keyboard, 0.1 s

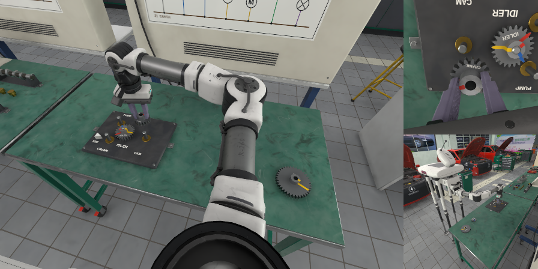R -224 494 511, 1 100 0, -100 1 1, 29. Base. Head 13 50. Camera 602, 0 77 64, 100 0 0

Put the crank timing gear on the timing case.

> a25 f1 s8 q6 x29
